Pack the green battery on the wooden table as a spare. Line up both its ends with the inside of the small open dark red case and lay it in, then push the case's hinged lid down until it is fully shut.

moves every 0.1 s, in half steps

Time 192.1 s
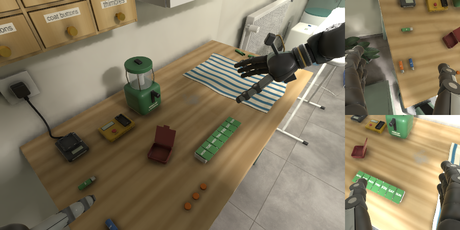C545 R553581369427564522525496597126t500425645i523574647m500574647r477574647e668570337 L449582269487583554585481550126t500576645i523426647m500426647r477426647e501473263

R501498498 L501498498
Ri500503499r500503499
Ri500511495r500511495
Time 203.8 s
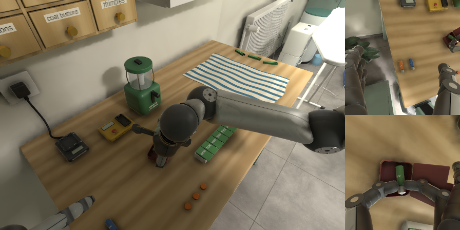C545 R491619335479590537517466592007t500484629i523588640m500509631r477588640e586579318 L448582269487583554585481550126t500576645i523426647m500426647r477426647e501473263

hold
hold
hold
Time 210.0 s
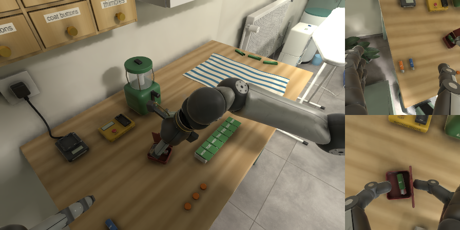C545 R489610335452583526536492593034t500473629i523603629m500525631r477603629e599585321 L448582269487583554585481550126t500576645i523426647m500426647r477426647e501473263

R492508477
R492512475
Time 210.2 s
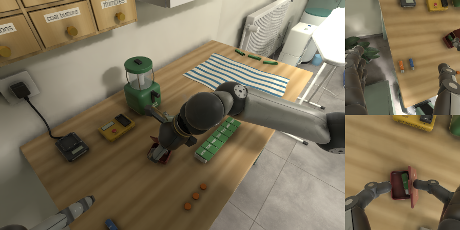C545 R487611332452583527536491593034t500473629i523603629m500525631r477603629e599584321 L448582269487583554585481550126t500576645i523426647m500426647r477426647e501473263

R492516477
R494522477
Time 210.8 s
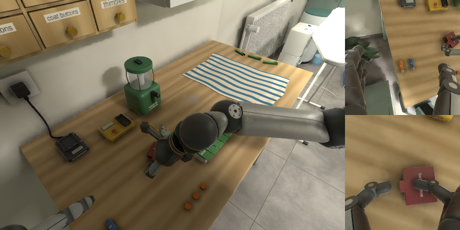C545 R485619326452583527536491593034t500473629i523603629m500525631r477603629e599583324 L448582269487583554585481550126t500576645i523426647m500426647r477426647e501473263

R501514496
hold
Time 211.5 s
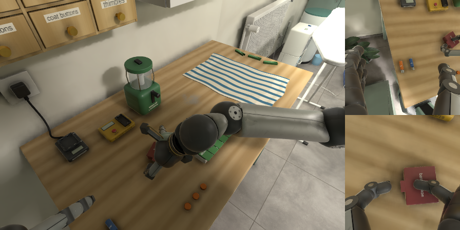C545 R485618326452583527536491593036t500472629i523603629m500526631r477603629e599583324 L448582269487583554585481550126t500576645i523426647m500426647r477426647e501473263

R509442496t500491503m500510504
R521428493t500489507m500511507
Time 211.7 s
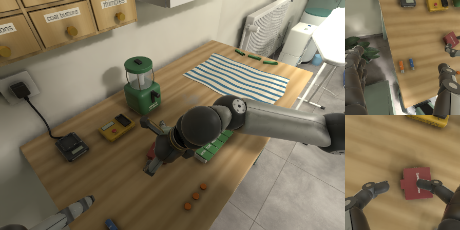C545 R485614325451583526536492593043t500469630i523602629m500530632r477602629e599585321 L448582269487583554585481550126t500576645i523426647m500426647r477426647e501473263

R536420489500500502500t500488512m500511511
R546418487503500503500t500488513m500509511
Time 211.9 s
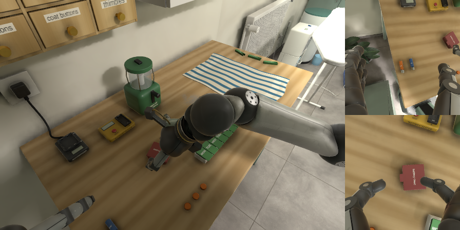C545 R490603324450583526536492593062t500460638i523602629m500540640r477602629e599587314 L448582269487583554585481550126t500576645i523426647m500426647r477426647e501473263

R547424489t500488509m500510508
R543434490500500502500t500489504m500510504
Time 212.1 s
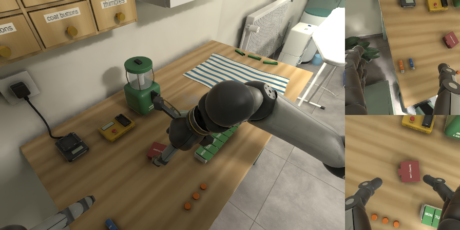C545 R495595323449582527536492593076t500452644i523602629m500546646r477602629e600589307 L448582269487583554585481550126t500576645i523426647m500426647r477426647e501473263

R533450492500500502500t500489502m500511502
R526466496t500489500m500511501e492502465
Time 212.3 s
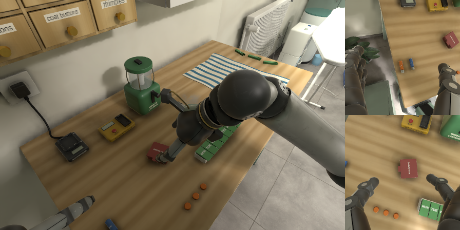C545 R498590322449582527536492593090t500445646i523602629m500553647r477602629e600591301 L448582269487583554585481550126t500576645i523426647m500426647r477426647e501473263

R514480499t500489500m500511500
Rt500489500m500511500
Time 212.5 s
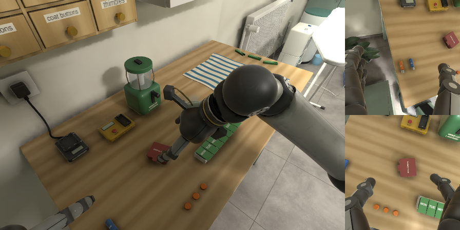C545 R499589322449582527536492593102t500439645i523602629m500559647r477602629e599591298 L448582269487583554585481550126t500576645i523426647m500426647r477426647e501473263

Rt500487500m500512500
Rm500512500
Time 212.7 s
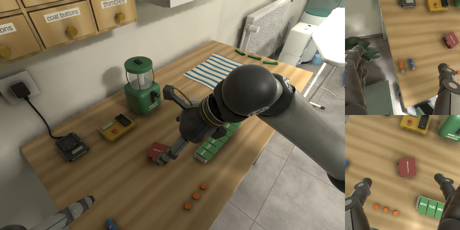C545 R499589322449582527536491593118t500432646i523602629m500568647r477602629e599591298 L448582269487583554585481550126t500576645i523426647m500426647r477426647e501473263

R504498499t500492500m500509500
Rt500494500
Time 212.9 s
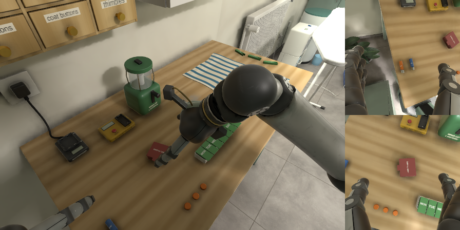C545 R499589322449582527536491593126t500427645i523602629m500574647r477602629e599591298 L448582269487583554585481550126t500576645i523426647m500426647r477426647e501473263

Rm500501500
hold
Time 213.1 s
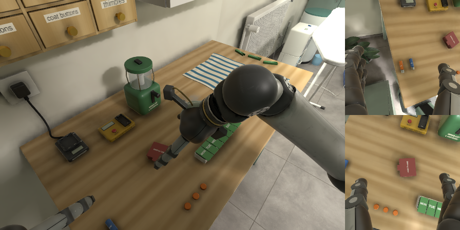C545 R499589322449582527536491593126t500424645i523602629m500574647r477602629e599591298 L448582269487583554585481550126t500576645i523426647m500426647r477426647e501473263

hold
hold
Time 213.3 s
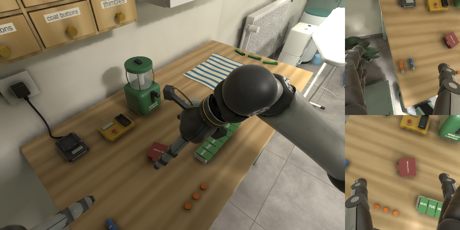C545 R499589322449582527536491593126t500424645i523602629m500574647r477602629e599591298 L448582269487583554585481550126t500576645i523426647m500426647r477426647e501473263

hold
hold
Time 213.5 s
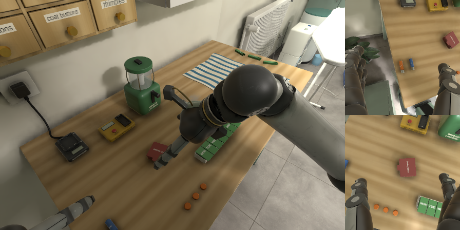C545 R499589322449582527536491593126t500424645i523602629m500574647r477602629e599591298 L448582269487583554585481550126t500576645i523426647m500426647r477426647e501473263

hold
hold
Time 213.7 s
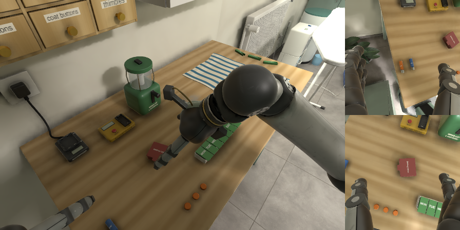C545 R499589322449582527536491593126t500424645i523602629m500574647r477602629e599591298 L448582269487583554585481550126t500576645i523426647m500426647r477426647e501473263

hold
hold
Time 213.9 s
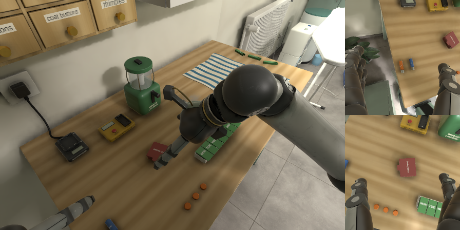C545 R499589322449582527536491593126t500424645i523602629m500574647r477602629e599591298 L448582269487583554585481550126t500576645i523426647m500426647r477426647e501473263

done
